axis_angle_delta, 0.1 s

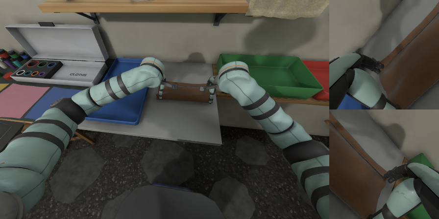R 599 -123 35, 0 0 -100, 100 1 0, 81, tips 13 -11 103, 18 89 104, 3 90 105. L 594 96 36, -1 0 -100, -100 -2 1, 81, tips 12 11 103, 18 -89 104, 4 -89 105. Base. Head 9 41. Camera 213 12 456, 54 11 -83, 14 -99 -4

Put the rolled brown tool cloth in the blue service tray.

right position: 0.2 0.0 -1.1; rotation: 0.16 0.98 0.13 0.1; thumb: 0.0 0.0 0.0; index: 0.0 0.0 0.0; middle: 0.0 0.0 0.0
left position: 0.2 -0.1 -1.2; thumb: 0.0 0.0 0.0; index: 0.0 0.0 0.0; middle: 0.0 0.0 0.0
base: 0.0 0.0 0.0
head: -0.1 0.0
